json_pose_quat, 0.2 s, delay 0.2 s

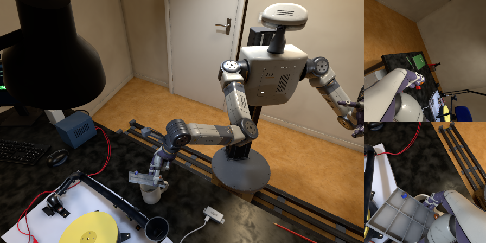R 522 -615 165, 56 -35 -75, -83 -17 -54, 85, tips 15 -6 125, 24 94 126, 6 94 126, -10 43 56, -22 42 51. L 488 92 368, 12 -99 3, -93 -10 36, 96, tips 15 12 123, 21 -106 124, 4 -106 125, -13 -107 122, -28 -104 102. Camera 997 -547 810, -78 7 -63, 10 100 -1
{"right": {"position": [0.522, -0.615, 0.165], "rotation": [0.069, -0.683, 0.641, -0.343], "gripper": 0.085, "thumb": [0.015, -0.006, 0.125], "index": [0.024, 0.094, 0.126], "middle": [0.006, 0.094, 0.126], "ring": [-0.010, 0.043, 0.056], "little": [-0.022, 0.042, 0.051]}, "left": {"position": [0.488, 0.092, 0.368], "rotation": [0.569, 0.596, -0.356, 0.440], "gripper": 0.096, "thumb": [0.015, 0.012, 0.123], "index": [0.021, -0.106, 0.124], "middle": [0.004, -0.106, 0.125], "ring": [-0.013, -0.107, 0.122], "little": [-0.028, -0.104, 0.102]}}

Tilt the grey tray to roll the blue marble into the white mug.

{"right": {"position": [0.547, -0.603, 0.150], "rotation": [0.058, -0.650, 0.660, -0.372], "gripper": 0.071, "thumb": [0.016, 0.013, 0.128], "index": [0.023, 0.085, 0.127], "middle": [0.006, 0.085, 0.125], "ring": [-0.011, 0.042, 0.056], "little": [-0.021, 0.041, 0.051]}, "left": {"position": [0.487, 0.092, 0.368], "rotation": [0.568, 0.597, -0.356, 0.441]}}
